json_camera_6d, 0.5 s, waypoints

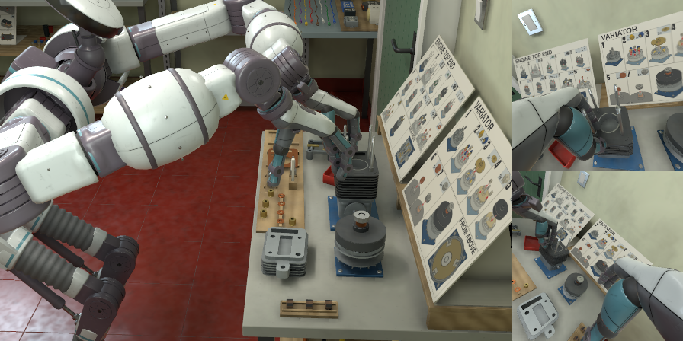R 98 4 1227, 1 87 49, 96 -15 25, 111, tips 21 -8 153, 30 124 155, 6 124 155. L 212 -44 1566, 11 96 25, -95 18 -27, 8, tips 21 -37 153, 24 -77 154, 9 -55 93. Base. Camera 896, -1 -87 -49
{"right": {"position": [0.098, 0.004, 1.227], "rotation": [-0.290, -0.469, 0.834, 0.957, -0.155, 0.246], "gripper": 0.111, "thumb": [0.021, -0.008, 0.153], "index": [0.030, 0.124, 0.155], "middle": [0.006, 0.124, 0.155]}, "left": {"position": [0.212, -0.044, 1.566], "rotation": [0.303, 0.206, -0.930, -0.947, 0.178, -0.268], "gripper": 0.008, "thumb": [0.021, -0.037, 0.153], "index": [0.024, -0.077, 0.154], "middle": [0.009, -0.055, 0.093]}, "base": [0.000, 0.000, 0.000]}

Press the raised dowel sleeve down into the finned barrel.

{"right": {"position": [0.099, 0.004, 1.226], "rotation": [-0.289, -0.469, 0.835, 0.957, -0.156, 0.244], "gripper": 0.111, "thumb": [0.021, -0.007, 0.154], "index": [0.030, 0.124, 0.155], "middle": [0.007, 0.124, 0.155]}, "left": {"position": [0.215, -0.053, 1.570], "rotation": [0.303, 0.206, -0.930, -0.947, 0.177, -0.269], "gripper": 0.008, "thumb": [0.022, -0.038, 0.153], "index": [0.023, -0.077, 0.154], "middle": [0.009, -0.054, 0.093]}, "base": [0.001, 0.000, 0.000]}
